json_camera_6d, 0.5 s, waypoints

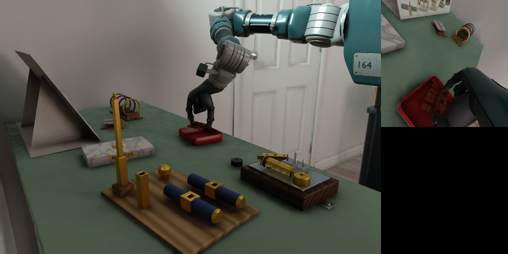R 30 -15 910, 2 96 29, -71 -20 67, 33, tips 15 14 124, 15 79 125, 7 45 63, -10 42 56, -22 42 51. Base. Camera 1143, -2 -96 -29
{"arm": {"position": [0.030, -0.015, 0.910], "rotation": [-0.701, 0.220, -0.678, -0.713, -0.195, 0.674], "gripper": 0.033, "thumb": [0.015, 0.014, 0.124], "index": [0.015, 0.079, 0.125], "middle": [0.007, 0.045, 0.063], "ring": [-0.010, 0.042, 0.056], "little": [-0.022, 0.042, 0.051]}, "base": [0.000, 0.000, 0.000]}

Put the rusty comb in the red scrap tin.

{"arm": {"position": [0.033, 0.009, 0.914], "rotation": [-0.707, 0.217, -0.673, -0.707, -0.195, 0.680], "gripper": 0.018, "thumb": [0.016, 0.028, 0.122], "index": [0.016, 0.064, 0.123], "middle": [0.007, 0.045, 0.063], "ring": [-0.010, 0.043, 0.056], "little": [-0.021, 0.042, 0.051]}, "base": [-0.001, -0.001, -0.001]}
